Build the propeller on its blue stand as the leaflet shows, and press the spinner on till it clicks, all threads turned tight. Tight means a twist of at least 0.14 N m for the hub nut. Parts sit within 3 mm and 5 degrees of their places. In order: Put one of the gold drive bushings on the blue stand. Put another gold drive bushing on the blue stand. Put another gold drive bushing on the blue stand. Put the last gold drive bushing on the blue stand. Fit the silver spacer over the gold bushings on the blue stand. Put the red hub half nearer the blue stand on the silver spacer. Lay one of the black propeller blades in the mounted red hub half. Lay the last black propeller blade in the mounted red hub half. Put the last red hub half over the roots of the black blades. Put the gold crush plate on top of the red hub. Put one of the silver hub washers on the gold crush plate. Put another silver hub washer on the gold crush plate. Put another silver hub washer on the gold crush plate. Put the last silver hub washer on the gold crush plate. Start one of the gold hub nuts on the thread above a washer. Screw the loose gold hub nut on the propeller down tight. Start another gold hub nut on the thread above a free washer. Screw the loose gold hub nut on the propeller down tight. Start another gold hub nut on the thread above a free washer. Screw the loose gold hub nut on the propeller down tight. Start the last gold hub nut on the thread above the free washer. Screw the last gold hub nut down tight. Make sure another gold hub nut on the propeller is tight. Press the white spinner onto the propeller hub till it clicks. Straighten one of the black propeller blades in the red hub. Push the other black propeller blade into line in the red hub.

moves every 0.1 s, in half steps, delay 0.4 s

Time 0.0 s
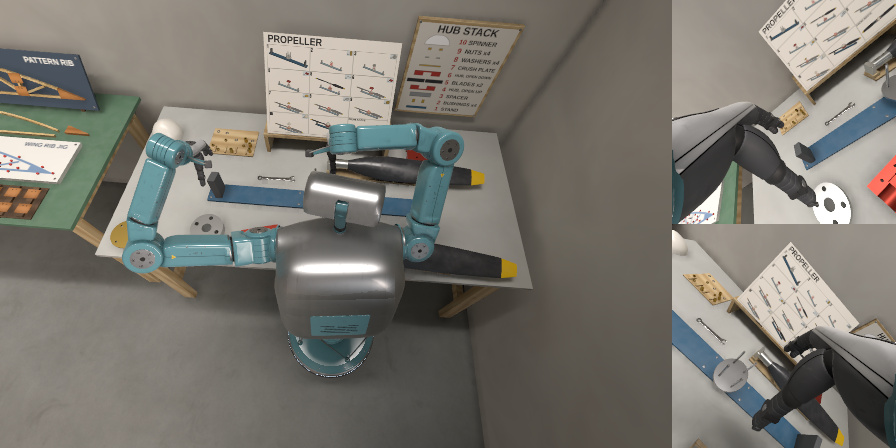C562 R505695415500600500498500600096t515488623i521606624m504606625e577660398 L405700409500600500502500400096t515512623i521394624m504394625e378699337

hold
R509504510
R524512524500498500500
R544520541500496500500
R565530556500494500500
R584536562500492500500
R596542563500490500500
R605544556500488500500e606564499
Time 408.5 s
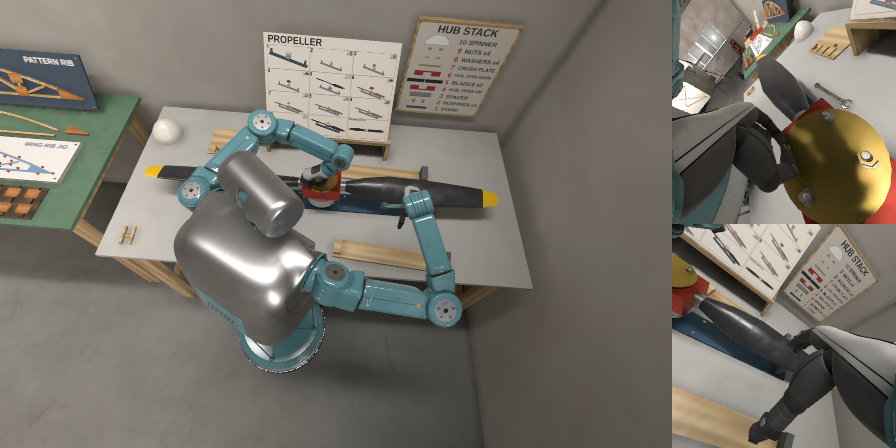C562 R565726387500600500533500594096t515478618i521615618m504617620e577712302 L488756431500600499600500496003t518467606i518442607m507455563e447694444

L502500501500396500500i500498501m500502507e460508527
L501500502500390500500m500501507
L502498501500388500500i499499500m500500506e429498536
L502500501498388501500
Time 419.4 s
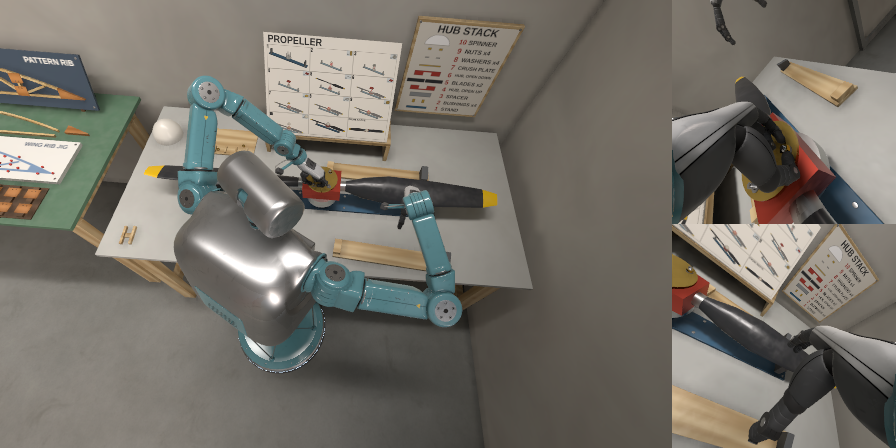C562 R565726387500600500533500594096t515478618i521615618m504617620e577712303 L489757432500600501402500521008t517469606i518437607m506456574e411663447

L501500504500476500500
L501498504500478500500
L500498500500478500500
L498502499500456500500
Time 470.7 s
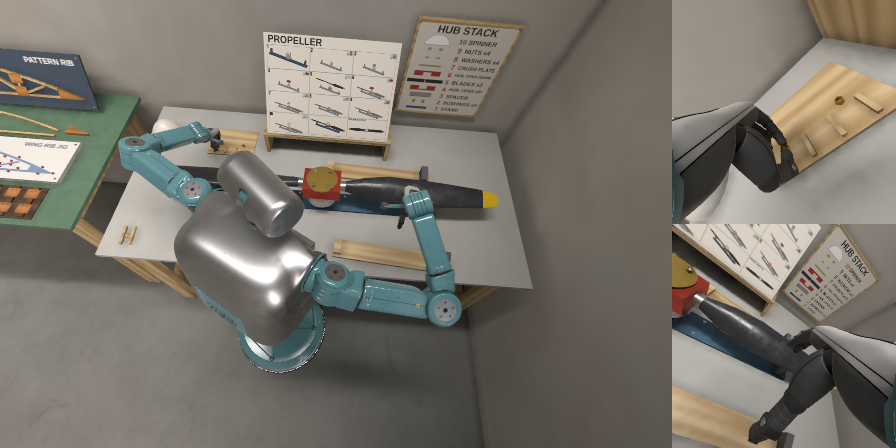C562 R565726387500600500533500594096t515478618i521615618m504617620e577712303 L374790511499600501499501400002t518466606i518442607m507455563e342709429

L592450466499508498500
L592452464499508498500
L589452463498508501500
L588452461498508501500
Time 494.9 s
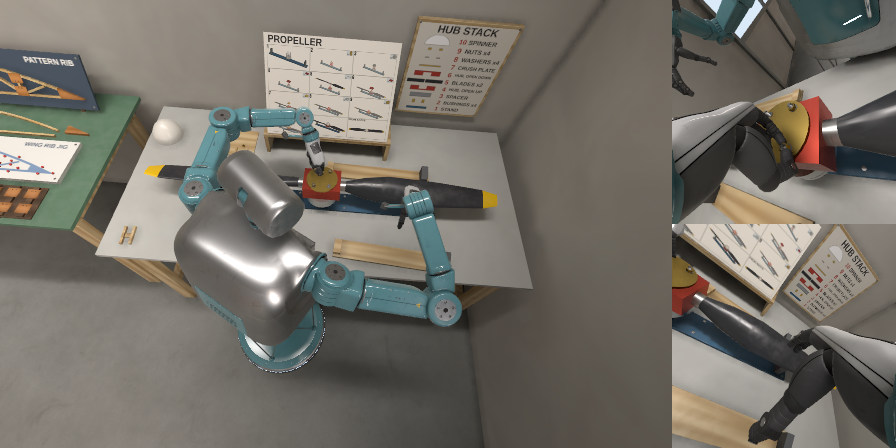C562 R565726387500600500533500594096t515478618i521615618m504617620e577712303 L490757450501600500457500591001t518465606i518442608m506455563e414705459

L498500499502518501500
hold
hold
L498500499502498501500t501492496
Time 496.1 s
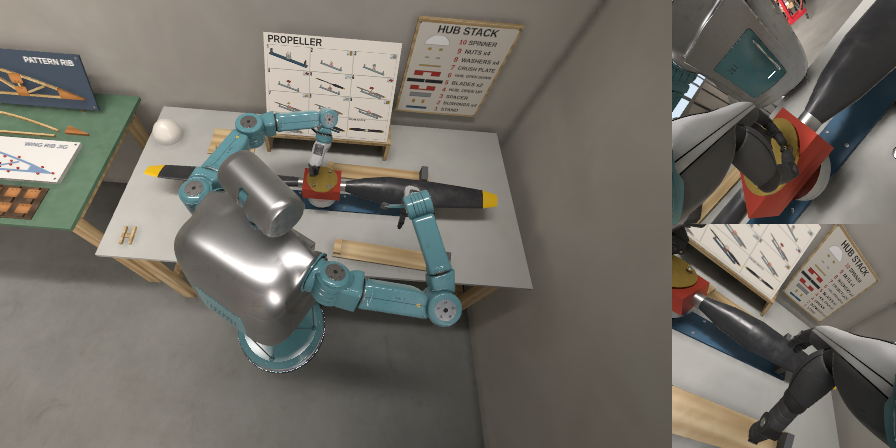C562 R565726387500600500533500594096t515478618i521615618m504617620e577712303 L490757449501600499529501596004t518468607i518442608m506455563e434706453

L499500504500394500500t500500499e396494523
L499500504500388500500t500499500i500498500m500501503
L499498504500388500500t500498500m500501506e400472507
L499498504501396498500
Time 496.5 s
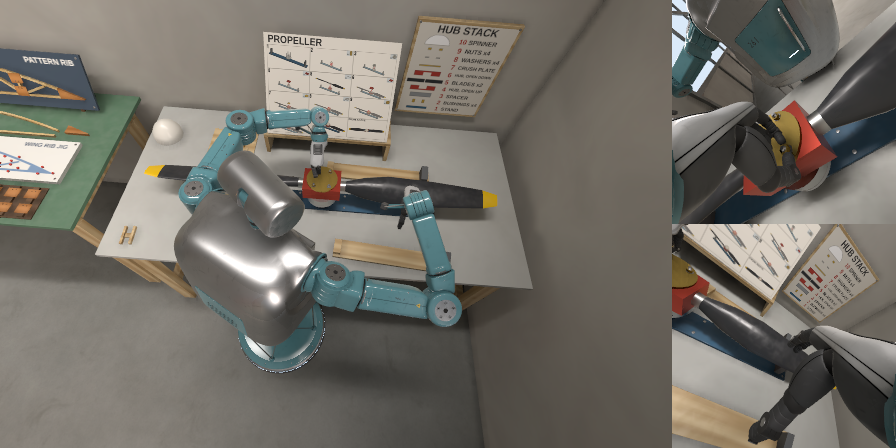C562 R565726387500600500533500594096t515478618i521615618m504617620e577712303 L490757449500600501490499599009t518471607i518439608m506455563e426706456

L499500502501406498500m500500506e440450495
L498500501499414498500m500500506
L498498501499422498500
L498498501499428498500
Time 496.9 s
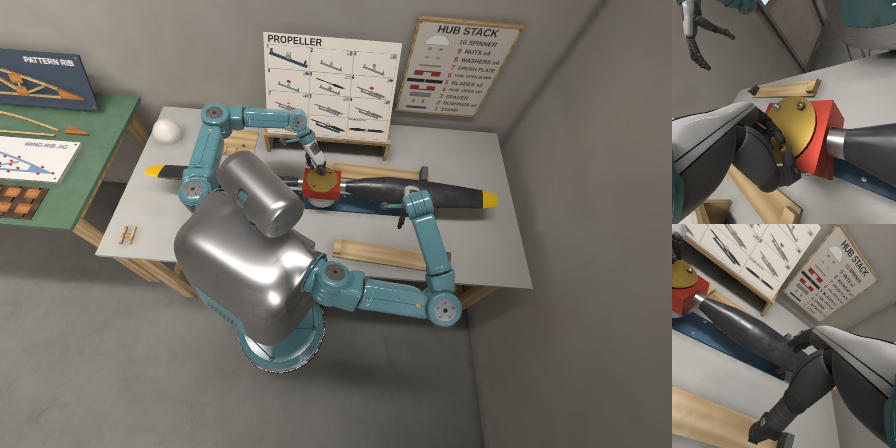C562 R565726387500600500533500594096t515478618i521615618m504617620e577712303 L490757450499600501427498568008t518470606i518438608m506456566e405703460

L498500499500426500500e496496499
L498500499500418500500e506536507
L499500502499410498500e526552509
L501500502501400498500
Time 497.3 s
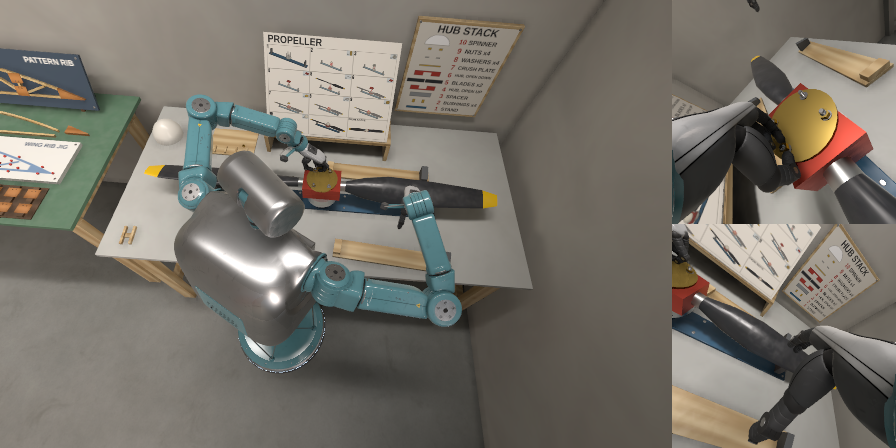C562 R565726387500600500533500594096t515478618i521615618m504617620e577712303 L490757450499600501400499504008t518470606i518437608m506457573e397692458

L501500502502394499500m500500501
L500498500502408499500
L498498499500430500500
L498500499501458502500
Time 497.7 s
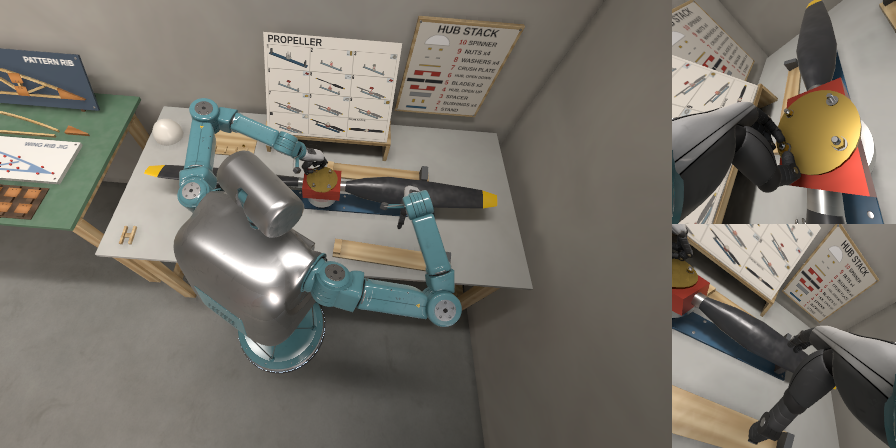C562 R565726387500600500533500594096t515478618i521615618m504617620e577712303 L489757450499600499417499445008t518470606i518437607m506457574e398696459

L499502498501484502500
L500500500e504494499
Le501492498
hold
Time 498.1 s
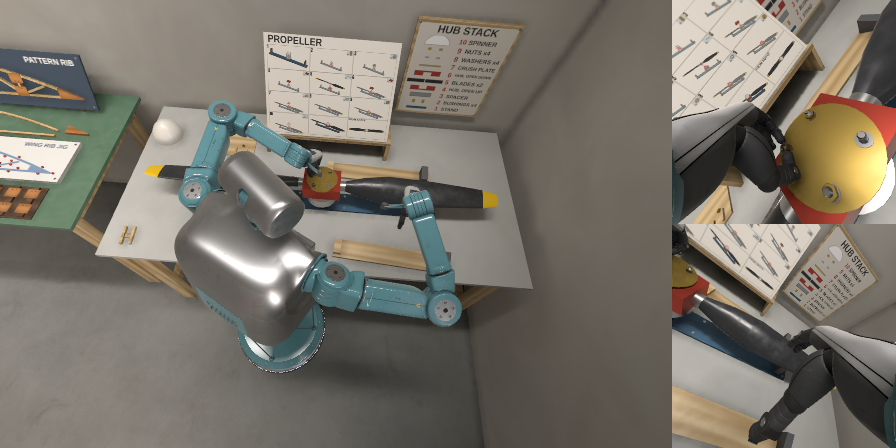C562 R565726387500600500533500594096t515478618i521615618m504617620e577713303 L489757450500600500463500407008t518470606i518437608m506457574e413698459

hold
hold
hold
Lt500496500i500504500
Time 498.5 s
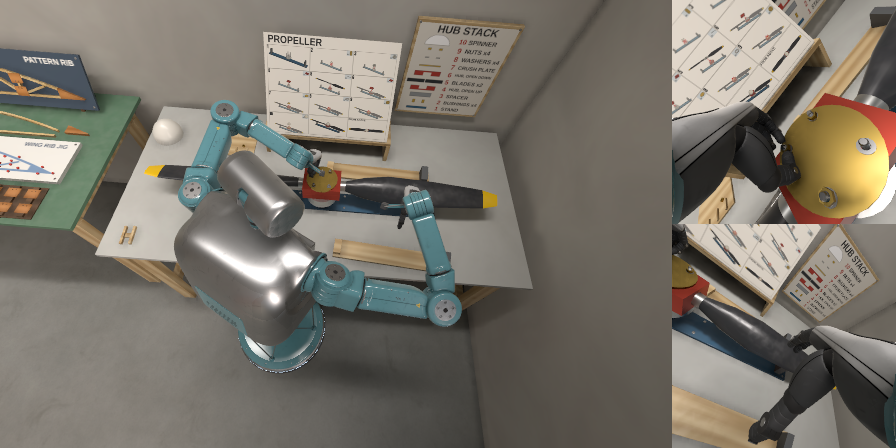C562 R565725387500600500533500594096t515478618i521615618m504617620e577712303 L489756450500600500466500406008t518470606i518437608m506457574e415697458

L500502500t499495500i500505500
L501502502t500496500
L499500502500502500500t500500501i501505500
L499500502500506500500t500500499i500502499
L500500500500510500500t501496497i501504497m500500497
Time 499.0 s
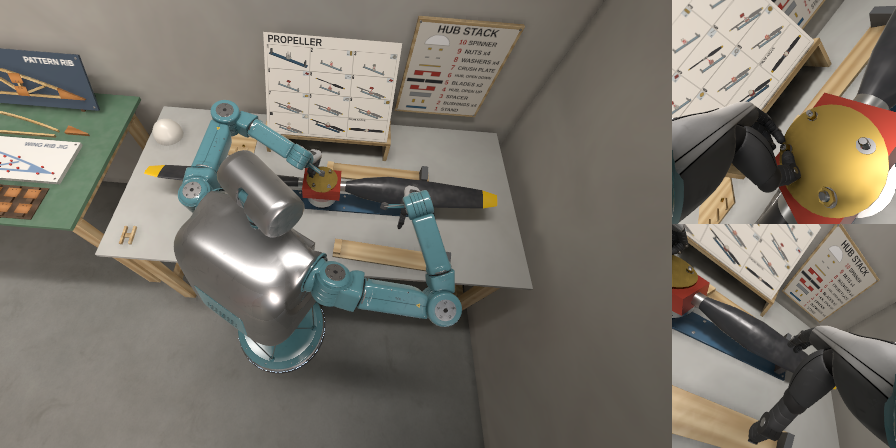C562 R565726387500600500533500594096t515478618i521615618m504617620e577712303 L489757450499600500466500406007t518469606i518437608m506457574e415697458

L500502500500516500500t500492495i501507495
L500500500500524500500t501492496m500500497
L500500500500544500500t500491497i501508497m500500497
L502500501500566500500m500500497
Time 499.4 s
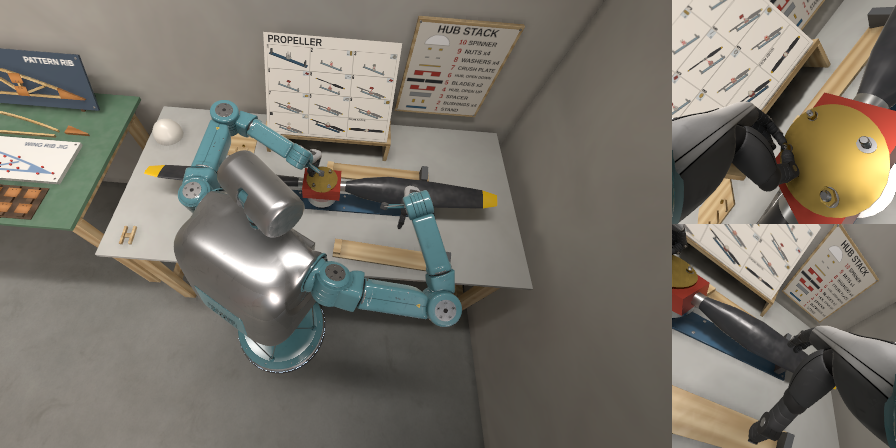C562 R565726387500600500533500594096t515478618i521615618m504617620e577712303 L489757450500600500464500407003t518467607i518442608m506457574e415697459

L502500501498586501500t501491496m500500497e430500502
L502500499498598501500m500500497
L502502499498594501500m500500497e451480496
L501502498498584499500e475460493
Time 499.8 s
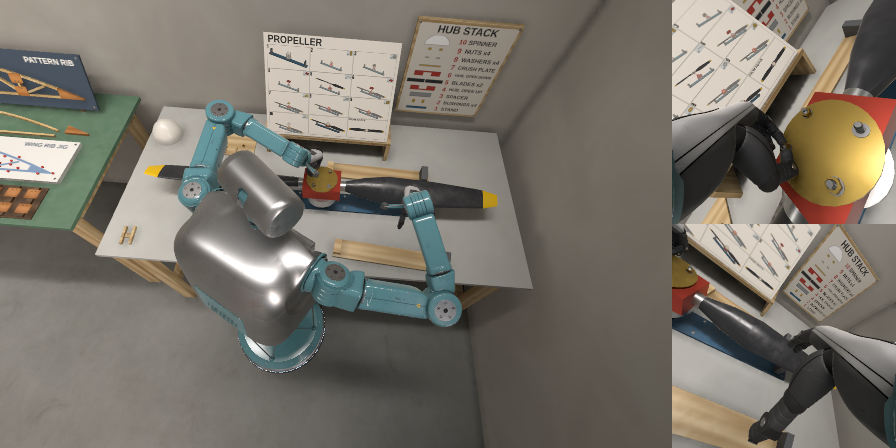C562 R565726387500600500533500594096t515478618i521615618m504617620e577712303 L489757450499600500446500416001t518466605i519443607m506456571e409698459

L501502498499576498500m500500497
L500502500500574500500
L500502500500574500500
L501502498500576500500m500499498
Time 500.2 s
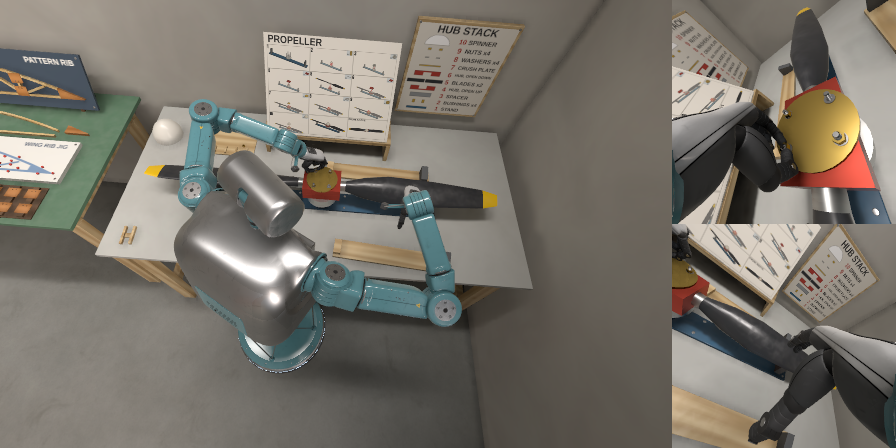C562 R565726387500600500533500594096t515478618i521615618m504617620e577712303 L490757451499600500405499468001t518465606i518443607m506456567e397696459

L501502498500586500500
L501502496500598500500e564536504
L499502496500606500500
L499502496501610502500e600518491
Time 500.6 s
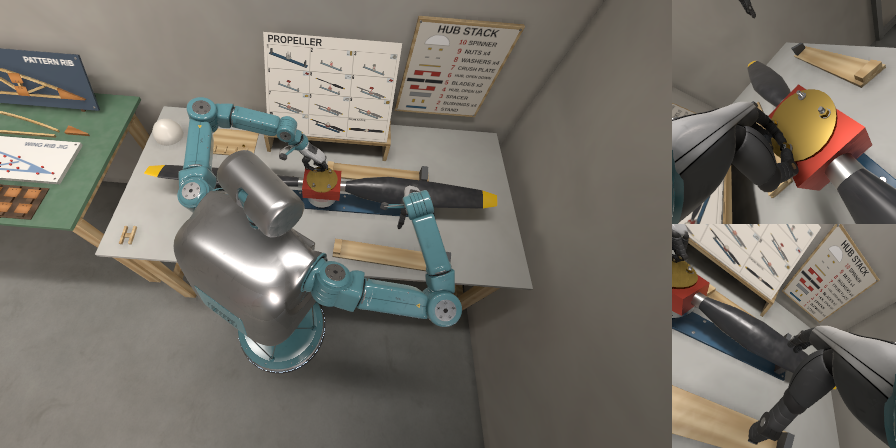C562 R565726387500600500533500594096t515478618i521615618m504617620e577712303 L490757451499600500403499522001t518465606i518443607m506456564e397696459

L499502496501614502500
L497502497502614501500e609502473
L497502497501596502500
L497500497501574502500
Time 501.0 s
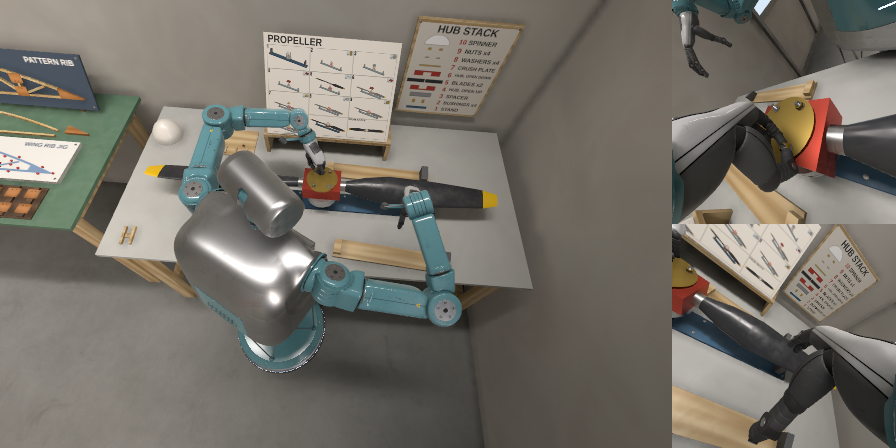C562 R565726387500600500533500594096t515478618i521615618m504617620e577712303 L490757450501600500439500580001t518465606i518443607m506455562e409704460

L498500499502544501500
L498500499502518501500
hold
hold
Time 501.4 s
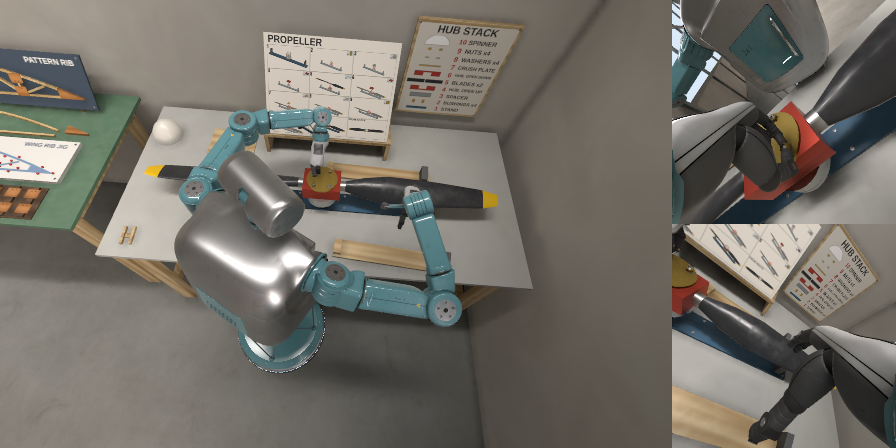C562 R566726387500600500533500594096t515478618i521615618m504617620e577712303 L491757449501600499514500599001t518465606i518443607m506455562e430705455

hold
L498500501502498499500t500494497i501505497
L498500501502496499500t500499499i500501499
L498502501502492501500t500501500i500499500
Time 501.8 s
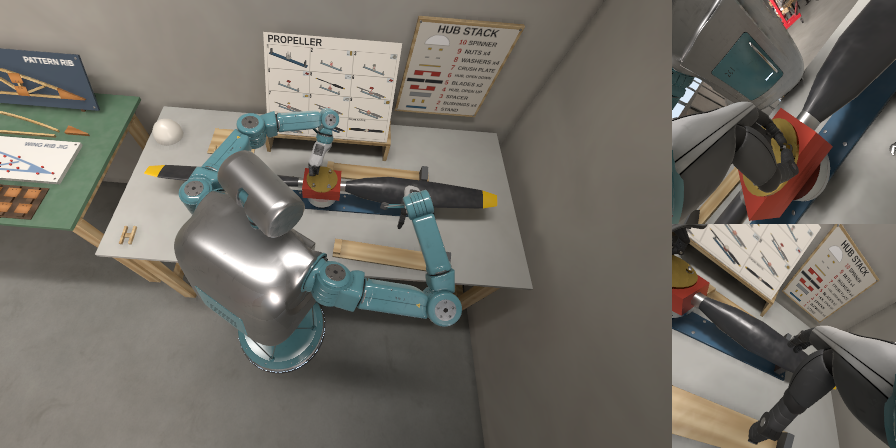C562 R565726387500600500533500594096t515478618i521615618m504617620e577712303 L490757449500600499533501594001t518466606i519443607m506455562e435706453

L498500501502490501500t500502500i500499500
L498500501502484499500t500502500i500498500
L498500501502476499500t500503500i499498500e476494509
L500500500502456499500t500503500i499497500
L501500502500432500500i500498500
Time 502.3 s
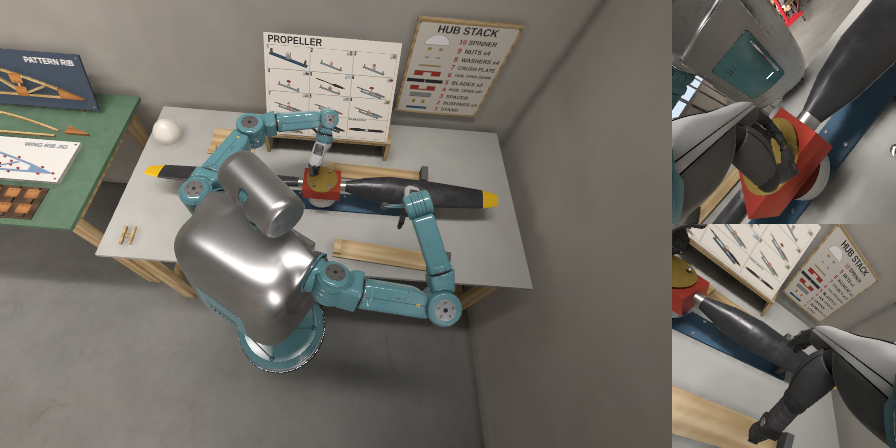C562 R565726387500600500533500594096t515478618i521615618m504617620e577712303 L490757449500600499531501595002t518466606i518442607m506455562e435706453

L499502504500410500500t501500500i500498500m500501503e416498525
L499500504500396500500t500499500m500501506
L501500502499390498500i500498500e396484517
L501500502499390498500m500500505
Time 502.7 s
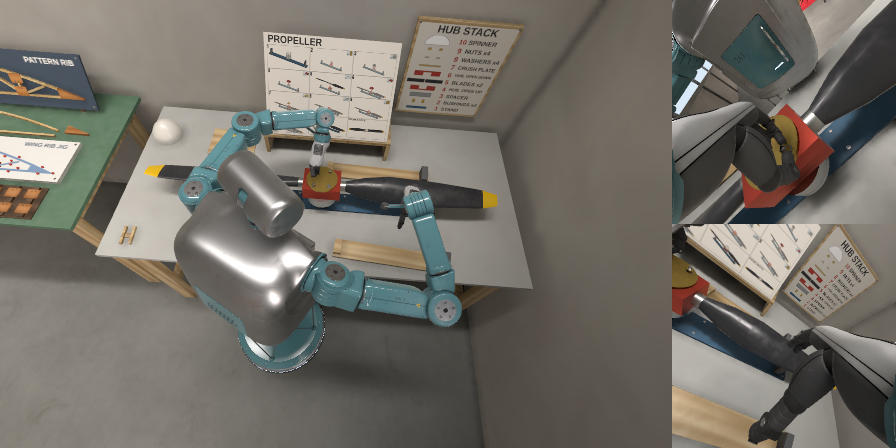C562 R565726387500600500533500594096t515478618i521615618m504617620e577712303 L490757449500600501511499599007t518470606i518440608m506455562e429705455

L499498504499398498500
L499500502499410498500i499499501e442452495
L498500501499418498500m500500502
L498500501500424500500m500500502
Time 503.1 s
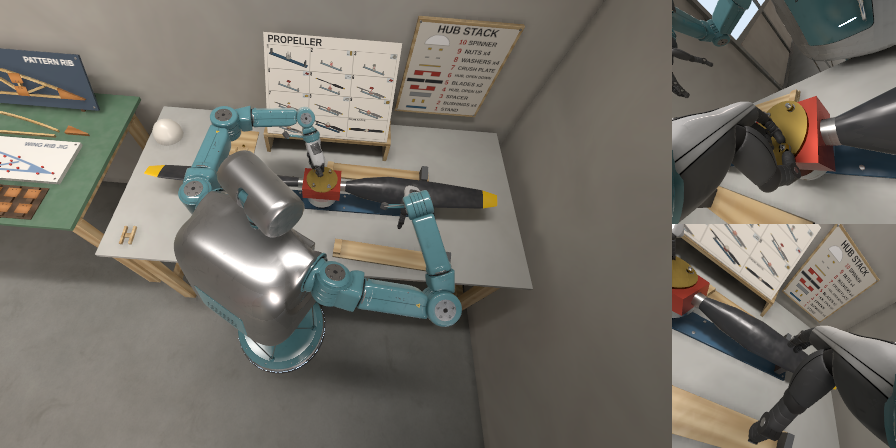C562 R565726387500600500533500594096t515478618i521615618m504617620e577712303 L490757450499600501451499587007t518470606i518438607m506457567e410704460

L498500501500428500500m500500503
Re500500500 L498502501500428500500e498490499
L498502499500422500500e506532507
L498500501499412498500e517548509
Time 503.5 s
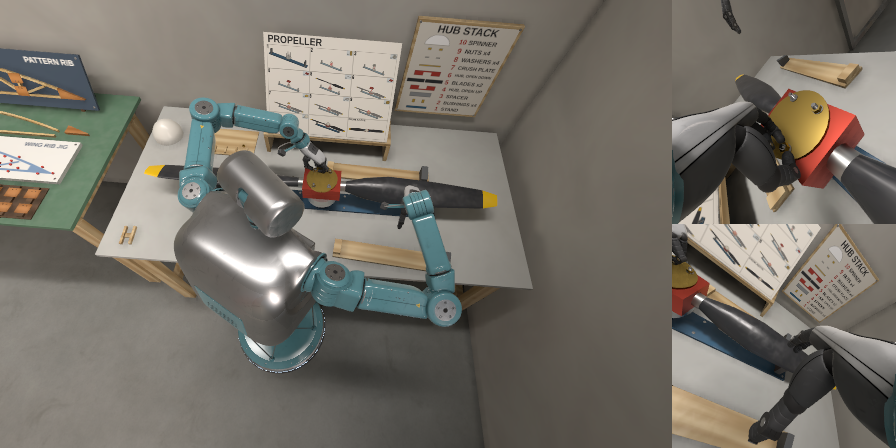C562 R565725387500600500533500594096t515478618i521615618m504617620e577712303 L490757450499600501405499532008t518470606i518437607m506456570e398694459

L499500502499402498500
L501500502500394500500m500500501
L500500500502404499500
L500500500502424501500
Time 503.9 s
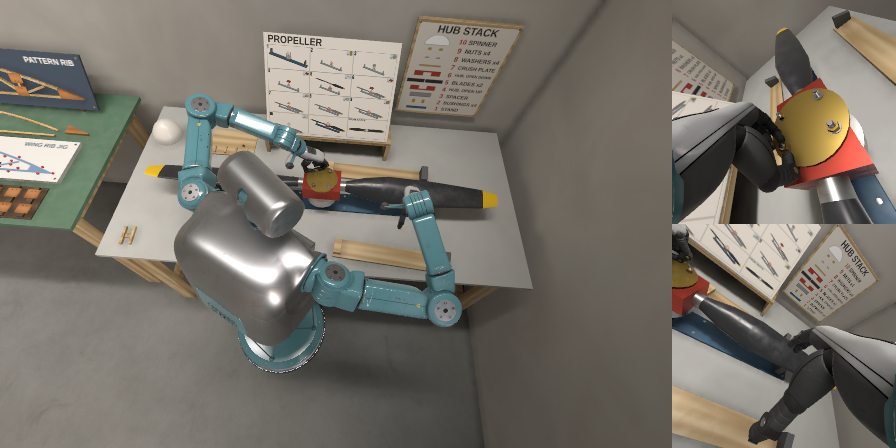C562 R565726387500600500533500594096t515478618i521615618m504617620e577713303 L489757450499600500404499471008t518470606i518437608m507457573e397692458

L498500501501452502500
L498500499501480502500
hold
L500502500500500500500
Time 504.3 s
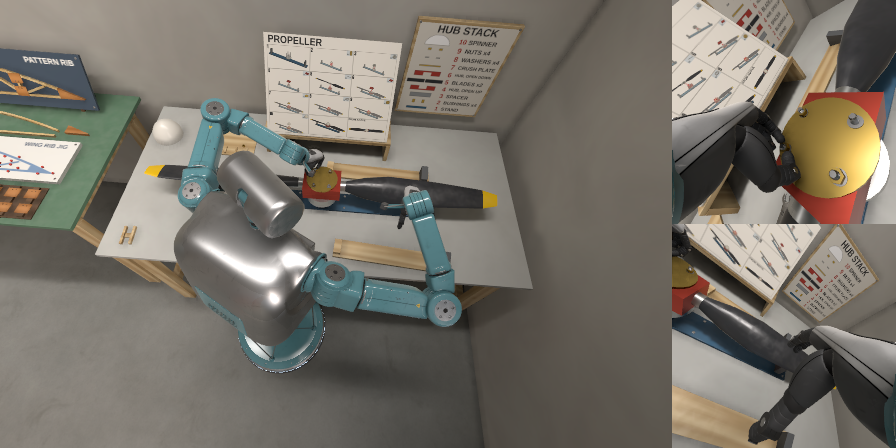C562 R565726387500600500533500594096t515478618i521615618m504617620e577712303 L489757450500600500447500415008t518470606i518436608m507457574e409696459

hold
Li500501500
Lt500495500i501505500
L502498499
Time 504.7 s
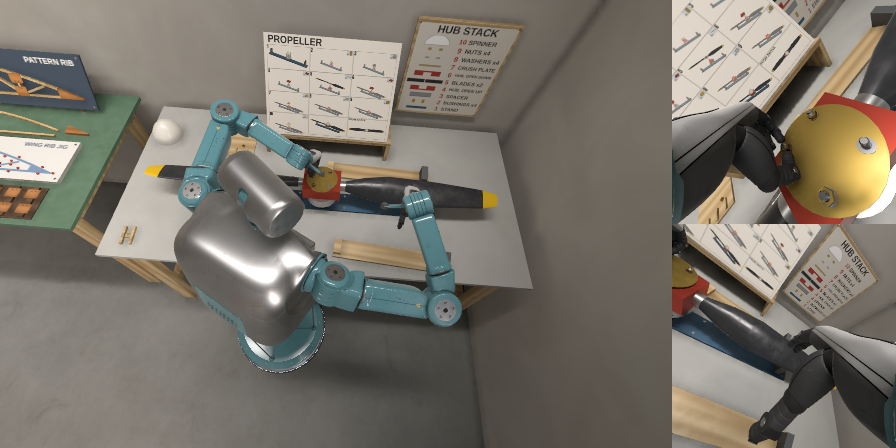C562 R565726387500600500533500594096t515478618i521615618m504617620e577712303 L489757450500600500467500406008t518470606i518436608m507457574e415697458

Li501505500
L501500502500502500500t500502500i500505500
L501500502500506500500t500500499i500502499
L500500500500508500500t501496497i501505497m500500497
L500500500500512500500t501491495i501507495
L500500500500518500500m500500497
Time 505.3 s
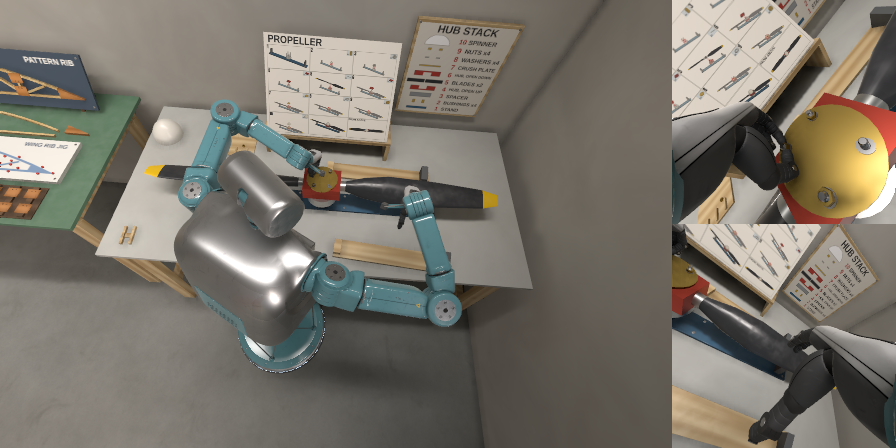C562 R565726387500600500533500594096t515478618i521615618m504617620e577712303 L489757450500600500466500406003t518466607i518440608m507457574e415697458

L502500499500536500500t501491496i502509495m500500497
L502500501500558500500i502509496m500500497e451494502
L502500501498580501500m500500497
L502500499498596501500m500500497
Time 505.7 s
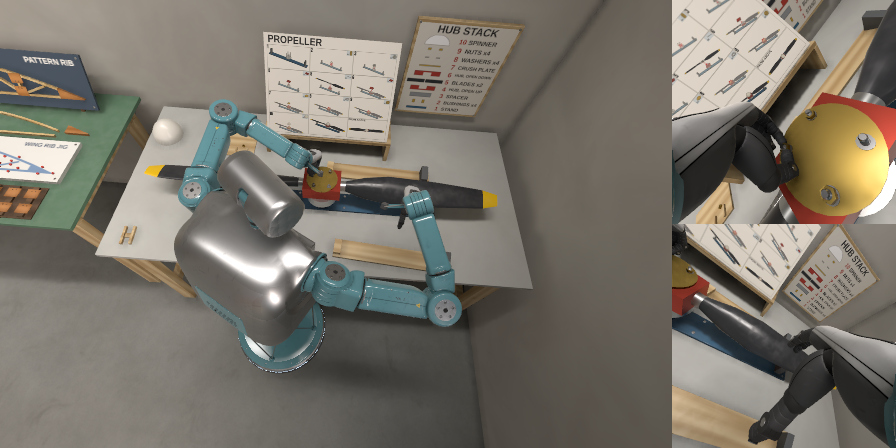C562 R565726387500600500533500594096t515478618i521615618m504617620e577712303 L489757450500600500461500408002t518466606i518442608m507457572e414697459

L502502499498598501500e445496498
L501502498500588500500t500491496i501509495m500500497
L501502498500580500500
L501502498500578500500
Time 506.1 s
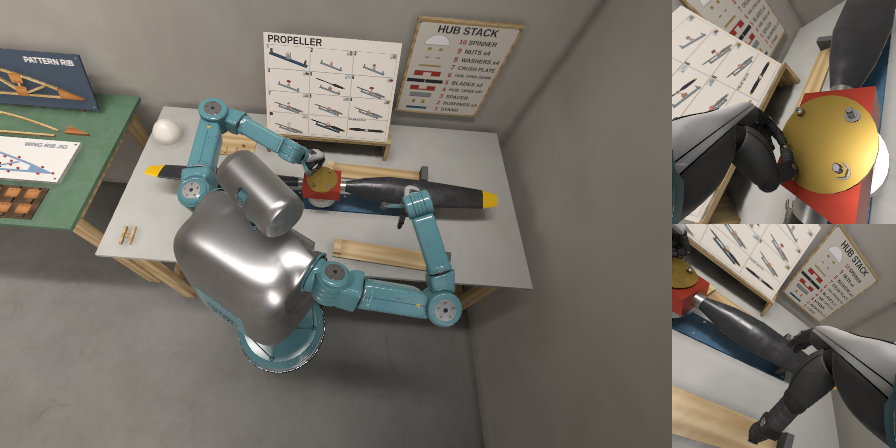C562 R565725387500600500533500594096t515478618i521615618m504617620e577712303 L489757451499600500427500431001t518466606i519443608m507457568e404696459

L502502499500578500500m500499498e511516503
L502502499500578500500
L501500498500586500500
L499500498500596500500e559530503
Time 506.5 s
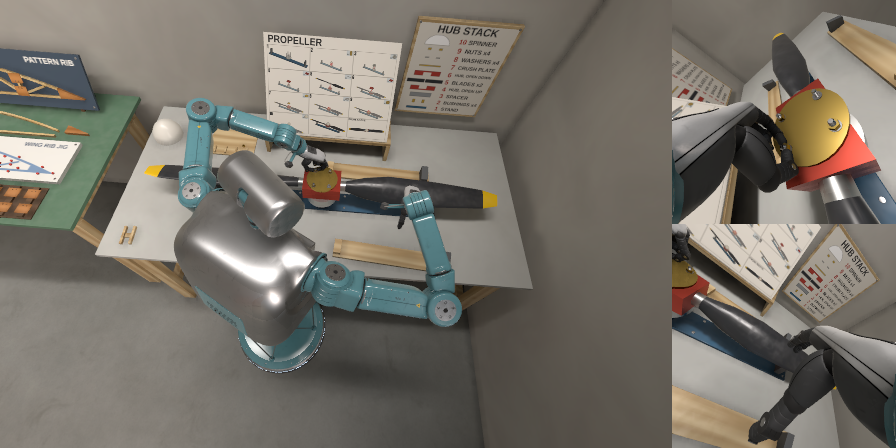C562 R565726387500600500533500594096t515478618i521615618m504617620e577712303 L490757450499600500400499491001t518466606i519442608m507457565e395696459

L499502498501604502500
L499502496501610502500
L499502496500612500500e604510483
L499502496500614500500
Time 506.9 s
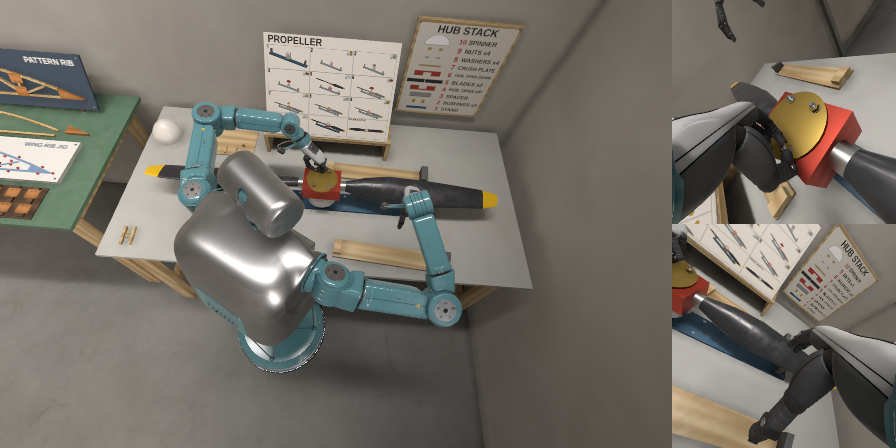C562 R565726387500600500533500594096t515478618i521615618m504617620e577712303 L490757450500600500408500540002t518466606i518442608m507456563e400702460

L499500496502600501500
L499500498502578501500
L498500499502550501500
L498500499502522501500
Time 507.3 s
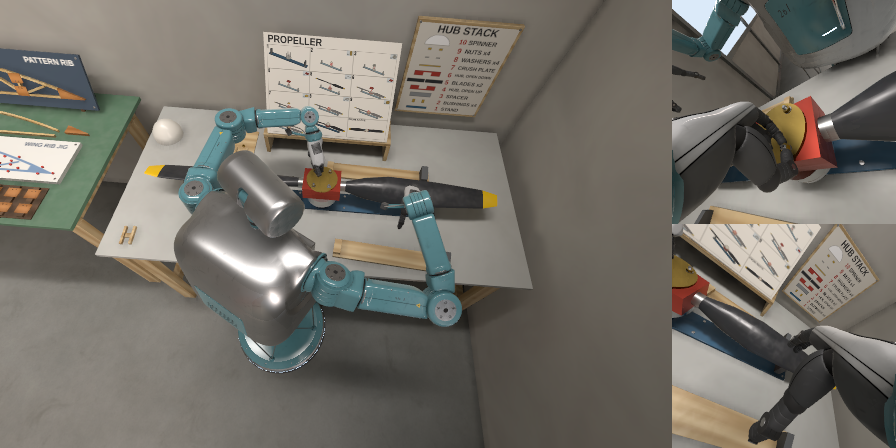C562 R565726387500600500533500594096t515478618i521615618m504617620e577712303 L491757450501600500473500596002t517466606i518442608m507456563e419706458

hold
hold
L500500500504498499500t501494497i501507496
L500500500504496499500t500498499i500502499
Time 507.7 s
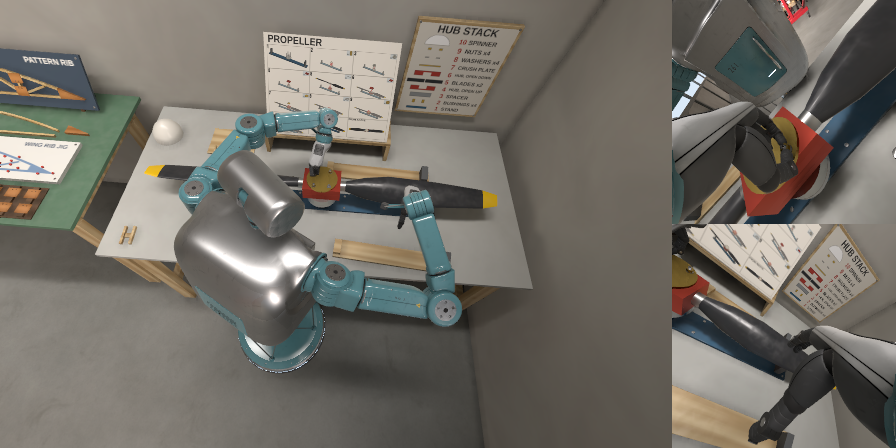C562 R565726387500600500533500594096t515478618i521615618m504617620e577712303 L490757449500600499531501595002t517466606i518443608m507456563e435707453

L500500500502492499500t500501500i500499500e493492504
L500500500502490499500t500502500
L500502500502484501500t500502500i500498500
L498502501502476499500t500503501i500497500
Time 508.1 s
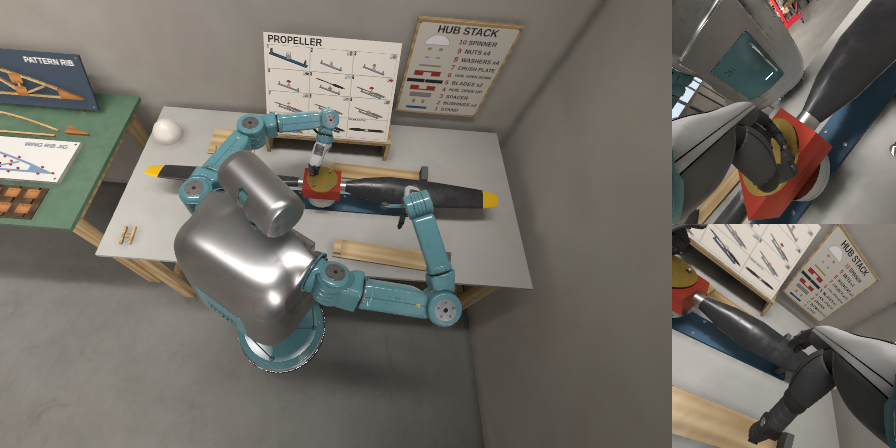C562 R565726387500600500533500594096t515478618i521615618m504617620e577712303 L490757449500600499533501594002t517466606i518443608m507456563e435707453

L499500502502456499500t500503501i500496500
L501500502500434500500t500503500i499497500
L501502504500410500500t500501499e413496524
L501500504500396500500t500499499
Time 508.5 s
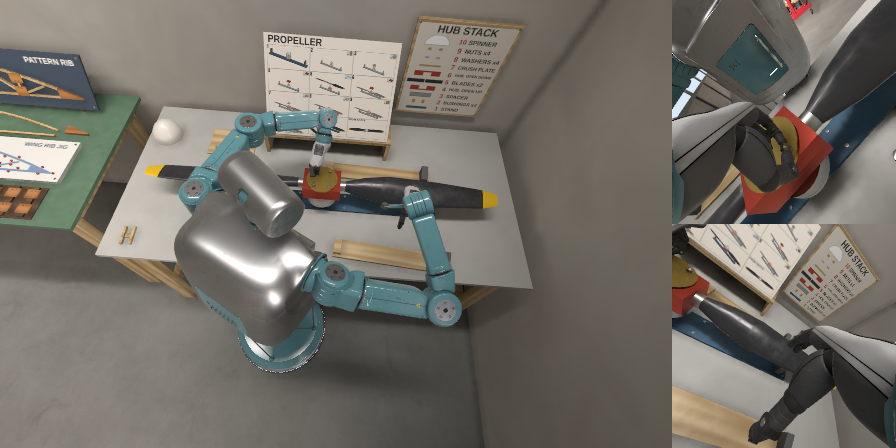C562 R565726387500600500533500594096t515478618i521615618m504617620e577712303 L490757449500600500523500597005t517468606i518441608m507456563e434706454

L499500504500388500500t500498500
L499500504499388498500e402478509
L499500502499398498500
L499500502501408498500e444452496
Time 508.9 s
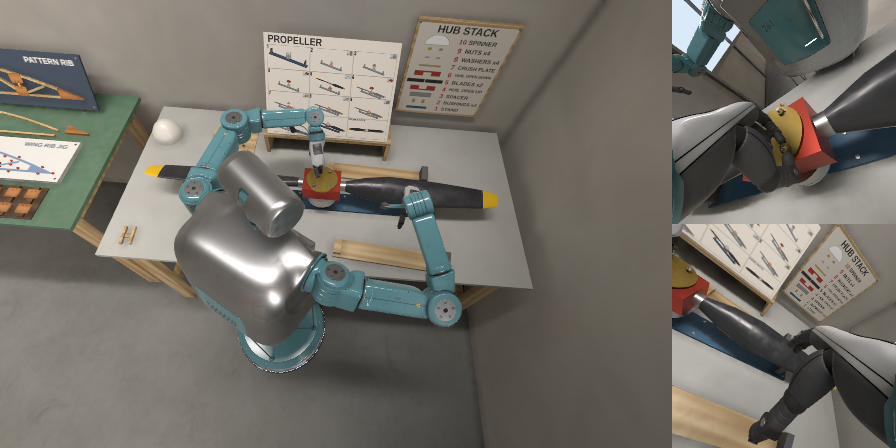C562 R565726387500600500533500594096t515478618i521615618m504617620e577712303 L490757450499600501469499595009t517471606i518438608m507456563e421706458

L499502502501416498500i500498501m500500501
L498502501499422498500i500498501
L498502499498426499500
L498502499498424501500e502500499
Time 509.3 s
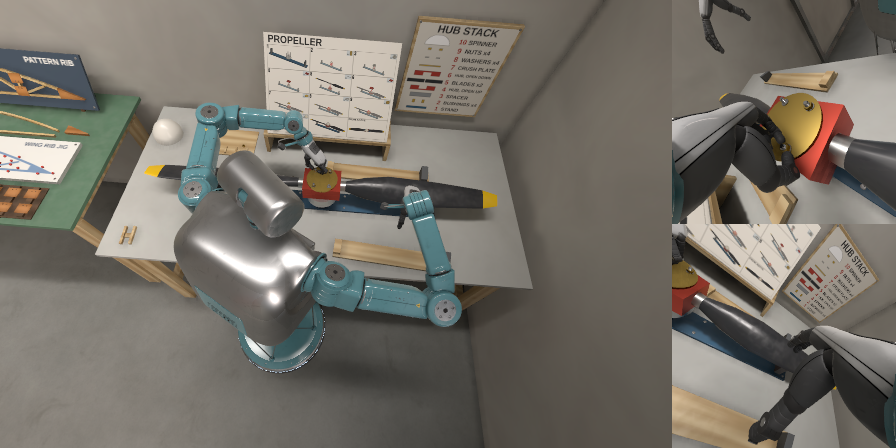C562 R565726387500600500533500594096t515478618i521615618m504617620e577712303 L490757450499600501411498546007t517469606i518438608m507456563e402701460

L498502501500416500500i499498501e508534506
L499502502502408499500e528548508
L499500502500398500500
L499500502500392500500
